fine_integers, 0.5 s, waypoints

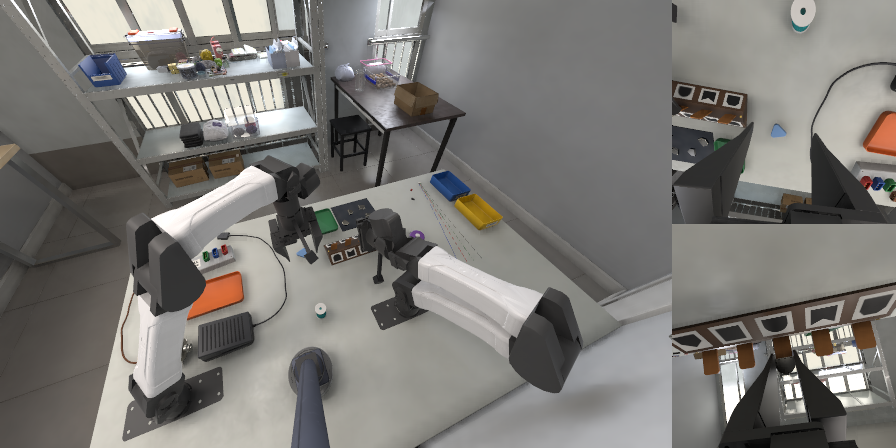R 289 -268 53, 87 0 -50, 0 100 0, 24. L 259 -61 117, 3 -6 -100, 4 100 -6, 75. Camera -88 -28 641, 60 -23 -76, -36 -93 0
28876,-26753,5325,-24,20943,-16,2432,25934,-6103,11689,549,31087,-909,7500

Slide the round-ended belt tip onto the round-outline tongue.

28874,-26750,4734,-64,20923,-140,1433,25932,-6106,11688,551,31087,-910,7500
